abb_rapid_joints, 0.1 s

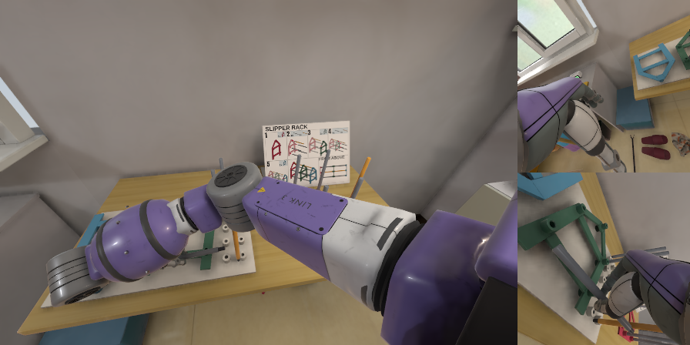R joints 94 -2 -103 75 48 -116 94, 462 -19 108, -26 -51 -82, 89 -46 0, 1, tips 15 36 124, 16 59 125, 7 45 63, -10 43 56. L joints -1 60 72 125 83 -105 7, 295 456 366, 0 0 -100, -100 0 0, 96, tips 15 12 123, 21 -106 124, 4 -106 125, -13 -107 122. Torso joints 470. Base. Head -34 38. Camera 139 -48 591, 65 -44 -62, -56 -83 0
T_ROB_R: MoveAbsJ [94.2,-2.4,-102.7,75.3,48.3,-115.5,94.4], vmax, fine, tool0;
T_ROB_R: g_MoveTo 0.8;
T_ROB_R: Set_thumb [15.1,36.1,124.3];
T_ROB_R: Set_index [15.7,58.6,125.2];
T_ROB_R: Set_middle [6.7,45.2,62.6];
T_ROB_R: Set_ring [-10.0,43.2,55.6];
T_ROB_L: MoveAbsJ [-1.4,60.5,71.7,125.3,83.1,-105.1,7.2], vmax, fine, tool0;
T_ROB_L: g_MoveTo 96.0;
T_ROB_L: Set_thumb [15.0,12.0,123.1];
T_ROB_L: Set_index [21.1,-105.7,124.2];
T_ROB_L: Set_middle [4.0,-106.2,125.3];
T_ROB_L: Set_ring [-12.6,-106.9,121.5];
Set_torso [469.7];
Set_base [0.0,0.0,0.0];
Set_head [-34.0,38.0];

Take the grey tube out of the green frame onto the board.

T_ROB_R: MoveAbsJ [99.8,-1.4,-104.4,79.6,54.9,-115.4,98.0], vmax, fine, tool0;
T_ROB_R: g_MoveTo 0.0;
T_ROB_R: Set_thumb [16.2,45.5,121.3];
T_ROB_R: Set_index [17.6,48.3,121.5];
T_ROB_R: Set_middle [6.6,44.9,63.1];
T_ROB_R: Set_ring [-10.0,42.3,56.4];
T_ROB_L: MoveAbsJ [-1.5,60.4,71.6,125.3,83.0,-105.1,7.2], vmax, fine, tool0;
Set_base [0.0,-0.2,0.0];
